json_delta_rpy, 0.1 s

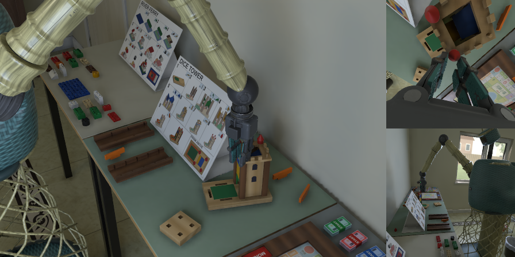R 668 -480 213, 0 0 -100, 42 -91 1, 21. Base. Camera -11 -1412 1140, 40 71 -58, 87 -50 -2

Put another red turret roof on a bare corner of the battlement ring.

{"arm": {"position": {"x": 0.4, "y": 0.9, "z": -2.3}, "grip": 0.00}}
